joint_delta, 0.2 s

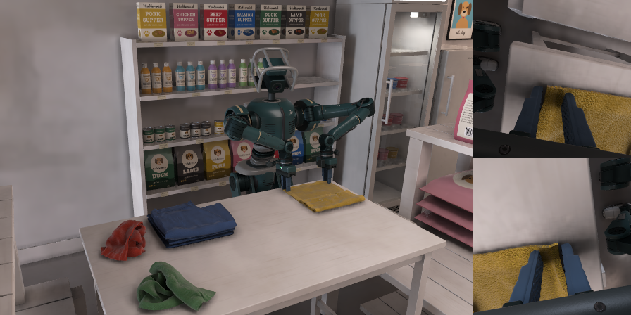R joints 104 28 -118 128 -101 66 10, 336 -86 915, 12 1 -99, -99 0 -12, 24. L joints 110 42 -128 134 -105 63 3, 335 160 915, 14 0 -99, 99 0 14, 24. Torso joints 414. Base. Camera 1912 -1158 1723, -84 43 -33, 45 89 1

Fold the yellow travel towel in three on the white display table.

R498501498495499498494496 L496497500492500498496496 B500500500
